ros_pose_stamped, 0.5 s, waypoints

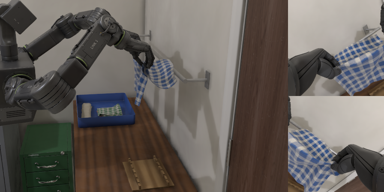R 483 -339 479, 32 6 -94, 93 -21 31, 0, tips 13 33 104, 18 45 106, 4 44 105, -10 46 101, -23 43 91. L 522 -159 478, 26 -23 -94, -93 20 -30, 1, tips 13 -31 104, 18 -44 105, 3 -46 105, -11 -47 102, -23 -44 92. Base. Camera -5 -1434 781, 38 86 -33, 92 -40 2
right_pose: {position: {x: 0.4834, y: -0.3389, z: 0.4785}, orientation: {x: 0.763, y: 0.624, z: 0.145, w: 0.082}}
right_gripper: {position: 0.0000}
right_thumb: {thumb_x: 0.0134, thumb_y: 0.0331, thumb_z: 0.1039}
right_index: {index_x: 0.0184, index_y: 0.0445, index_z: 0.1056}
right_middle: {middle_x: 0.0036, middle_y: 0.0441, middle_z: 0.1050}
right_ring: {ring_x: -0.0103, ring_y: 0.0464, ring_z: 0.1012}
right_little: {little_x: -0.0228, little_y: 0.0434, little_z: 0.0914}
left_pose: {position: {x: 0.5225, y: -0.1590, z: 0.4783}, orientation: {x: -0.607, y: 0.775, z: -0.172, w: 0.030}}
left_gripper: {position: 0.0010}
left_thumb: {thumb_x: 0.0131, thumb_y: -0.0314, thumb_z: 0.1037}
left_index: {index_x: 0.0181, index_y: -0.0442, index_z: 0.1053}
left_middle: {middle_x: 0.0029, middle_y: -0.0458, middle_z: 0.1047}
left_ring: {ring_x: -0.0105, ring_y: -0.0467, ring_z: 0.1021}
left_little: {little_x: -0.0234, little_y: -0.0438, little_z: 0.0916}
base: {forward: 0.0000, left: 0.0000, turn_left: 0.000}

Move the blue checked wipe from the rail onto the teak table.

right_pose: {position: {x: 0.4523, y: -0.2946, z: 0.4482}, orientation: {x: 0.786, y: 0.611, z: 0.090, w: 0.014}}
right_thumb: {thumb_x: 0.0142, thumb_y: 0.0420, thumb_z: 0.1003}
right_index: {index_x: 0.0175, index_y: 0.0375, index_z: 0.1026}
right_middle: {middle_x: 0.0040, middle_y: 0.0415, middle_z: 0.1035}
right_ring: {ring_x: -0.0103, ring_y: 0.0463, ring_z: 0.1012}
right_little: {little_x: -0.0227, little_y: 0.0439, little_z: 0.0920}
left_pose: {position: {x: 0.4993, y: -0.1161, z: 0.4484}, orientation: {x: -0.605, y: 0.789, z: -0.102, w: -0.027}}
left_gripper: {position: 0.0000}
left_thumb: {thumb_x: 0.0140, thumb_y: -0.0411, thumb_z: 0.1009}
left_index: {index_x: 0.0170, index_y: -0.0386, index_z: 0.1032}
left_middle: {middle_x: 0.0034, middle_y: -0.0432, middle_z: 0.1039}
left_ring: {ring_x: -0.0105, ring_y: -0.0457, ring_z: 0.1021}
left_little: {little_x: -0.0234, little_y: -0.0445, little_z: 0.0921}
base: {forward: -0.0002, left: 0.0001, turn_left: 0.000}
